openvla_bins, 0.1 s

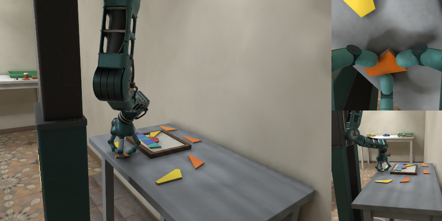R -170 182 976, -4 97 25, 88 15 -46, 28, tips 0 -22 136, 19 11 135, -20 11 136. Base. Camera 1230, 4 -97 -25

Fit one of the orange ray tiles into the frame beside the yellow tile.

128 128 128 128 128 128 42 128 128 128 128 128 128 128 128 128 128 128 128
